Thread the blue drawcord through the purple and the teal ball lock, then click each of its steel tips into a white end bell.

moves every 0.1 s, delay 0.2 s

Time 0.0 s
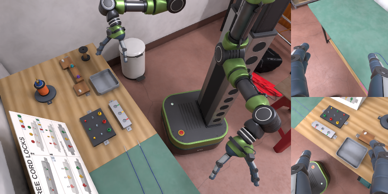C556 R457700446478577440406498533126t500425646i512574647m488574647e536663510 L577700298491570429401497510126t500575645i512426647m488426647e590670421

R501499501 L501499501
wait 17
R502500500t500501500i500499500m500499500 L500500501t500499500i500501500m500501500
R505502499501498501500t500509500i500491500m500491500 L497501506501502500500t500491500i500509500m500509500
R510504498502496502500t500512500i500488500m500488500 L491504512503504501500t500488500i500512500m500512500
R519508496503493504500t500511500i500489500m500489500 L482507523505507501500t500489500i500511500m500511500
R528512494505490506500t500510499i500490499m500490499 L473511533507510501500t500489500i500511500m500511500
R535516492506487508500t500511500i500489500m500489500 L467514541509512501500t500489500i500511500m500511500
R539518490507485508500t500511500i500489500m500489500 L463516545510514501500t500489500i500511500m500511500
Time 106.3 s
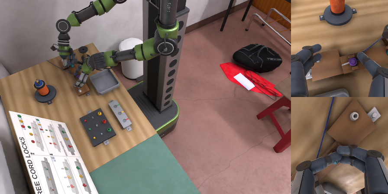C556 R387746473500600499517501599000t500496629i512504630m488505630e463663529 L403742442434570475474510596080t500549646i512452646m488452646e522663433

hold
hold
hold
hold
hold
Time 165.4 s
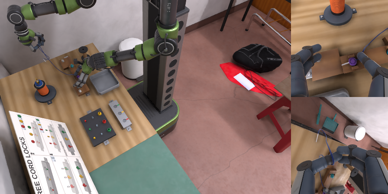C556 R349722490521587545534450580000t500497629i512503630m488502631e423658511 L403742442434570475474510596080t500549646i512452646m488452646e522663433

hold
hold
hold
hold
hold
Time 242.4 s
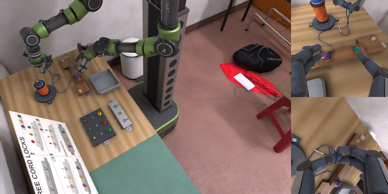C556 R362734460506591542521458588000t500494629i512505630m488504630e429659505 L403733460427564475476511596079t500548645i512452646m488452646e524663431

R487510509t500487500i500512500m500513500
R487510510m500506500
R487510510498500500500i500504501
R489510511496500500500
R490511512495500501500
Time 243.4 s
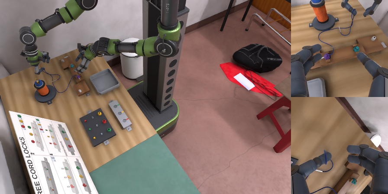C556 R352743468506594533521467592030t500476629i512523631m488523631e424658507 L403733460427564475476511597079t500548645i512452646m488452646e524663431

R492510511490500502500
R494509509486500504500
R496507506483500505500
R497505504480500506500
R498505502478500506500
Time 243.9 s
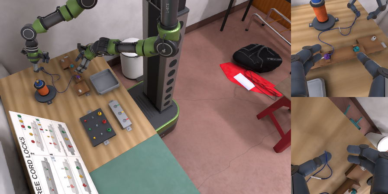C556 R348747472503599516522483596030t500476629i512523631m488523631e425659512 L403733460427564475476511597079t500548645i512452646m488452646e524663431

R498505501477500507500
R498506501477500507500
R498506501477500507500
R499506501477500507500
R499504501479500507500
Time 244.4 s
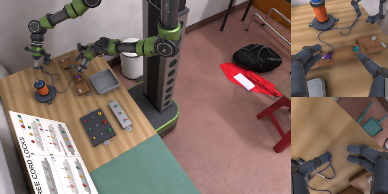C556 R347750471495599484521517596030t500476629i512523631m488523631e429661517 L403733460427564475476511597079t500548645i512452646m488452646e524663431

R498501501481500507500
R498496500485500505500
R498491499490501504500
R500485499
R502480498498500501500
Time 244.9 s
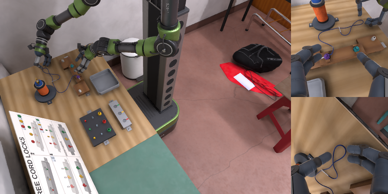C556 R346749471487590459519543588030t500476629i512523631m488523631e429661520 L403733460427564475476511596079t500548645i512452646m488452646e524663431

R504475497
R505473497
R505477498
R504483499
R502490499
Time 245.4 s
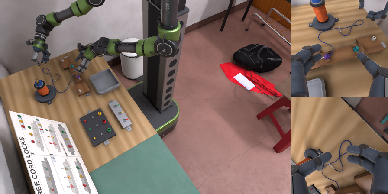C556 R347741470486590458519544588030t500476629i512523631m488523631e435662521 L403733460427564475476511596079t500548645i512452646m488452646e524663431

hold
hold
hold
hold
hold
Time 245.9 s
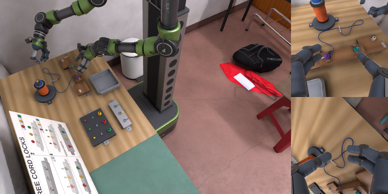C556 R347738470486590458519544588030t500476629i512523631m488523631e437662521 L403733460427564475476511596079t500548645i512452646m488452646e524663431

hold
R501499499
hold
hold
hold
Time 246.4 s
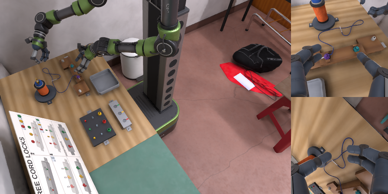C556 R347738470486590458519544588030t500476629i512523631m488523631e437662521 L403733460427564475476511596079t500548645i512452646m488452646e524663431

hold
hold
hold
hold
hold
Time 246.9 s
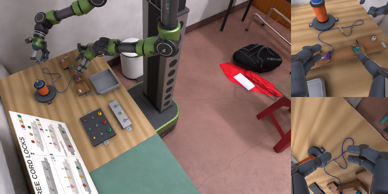C556 R347738470486590458519544588030t500476629i512523631m488523631e437662521 L403733460427564475476511596079t500548645i512452646m488452646e524663431

hold
hold
hold
hold
hold
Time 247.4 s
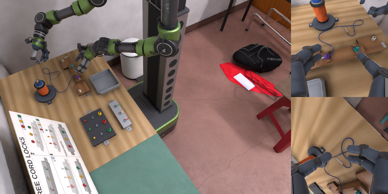C556 R347738470486590458519544588030t500476629i512523631m488523631e437662521 L403733460427564475476511596079t500548645i512452646m488452646e524663431

hold
hold
hold
hold
hold
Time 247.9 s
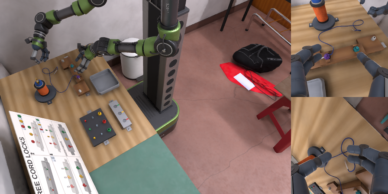C556 R347738470486590458519544588030t500476629i512523631m488523631e437662521 L403733460427564475476511596079t500548645i512452646m488452646e524663431

hold
hold
hold
hold
hold
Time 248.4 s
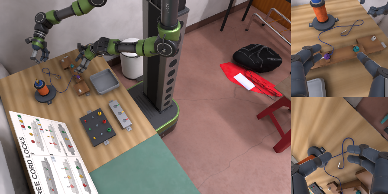C556 R347738470486590458519544588030t500476629i512523631m488523631e437662521 L403733460427564475476511596079t500548645i512452646m488452646e524663431

hold
hold
hold
hold
hold
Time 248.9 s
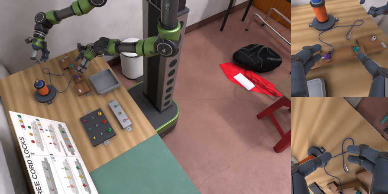C556 R347738470486590458519544588030t500476629i512523631m488523631e437662521 L403733460427564475476511596079t500548645i512452646m488452646e524663431

hold
hold
hold
hold
hold
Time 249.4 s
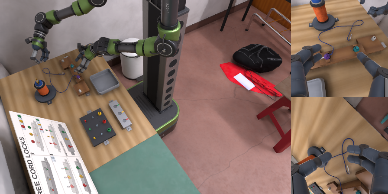C556 R347738470486590458519544588030t500476629i512523631m488523631e437662521 L403733460427564475476511596079t500548645i512452646m488452646e524663431

hold
hold
hold
hold
hold
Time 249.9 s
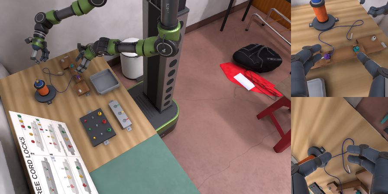C556 R347738470486590458519544588030t500476629i512523631m488523631e437662521 L403733460427564475476511596079t500548645i512452646m488452646e524663431

hold
hold
hold
hold
hold
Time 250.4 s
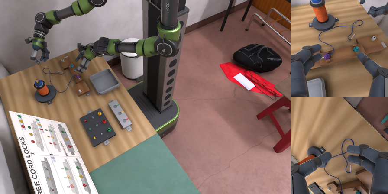C556 R347738470486590458519544588030t500476629i512523631m488523631e437662521 L403733460427564475476511596079t500548645i512452646m488452646e524663431

hold
hold
hold
hold
hold
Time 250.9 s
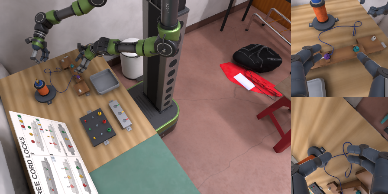C556 R347738470486590458519544588030t500476629i512523631m488523631e437662521 L403733460427564475476511596079t500548645i512452646m488452646e524663431

hold
hold
hold
hold
hold
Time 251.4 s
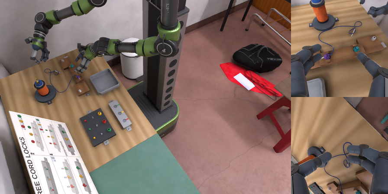C556 R347738470486590458519544588030t500476629i512523631m488523631e437662521 L403733460427564475476511596079t500548645i512452646m488452646e524663431

hold
hold
hold
hold
hold
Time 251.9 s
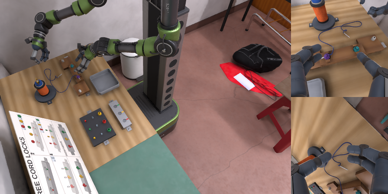C556 R347738470486590458519544588030t500476629i512523631m488523631e437662521 L403733460427564475476511596079t500548645i512452646m488452646e524663431

hold
hold
hold
hold
hold
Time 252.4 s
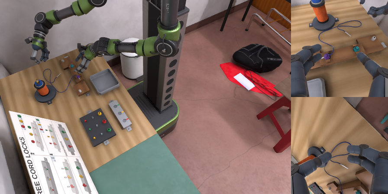C556 R347738470486590458519544588030t500476629i512523631m488523631e437662521 L403733460427564475476511596079t500548645i512452646m488452646e524663431

hold
hold
hold
hold
hold
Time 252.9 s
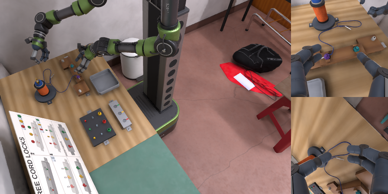C556 R347738470486590458519544588030t500476629i512523631m488523631e437662521 L403733460427564475476511596079t500548645i512452646m488452646e524663431

hold
hold
hold
hold
hold
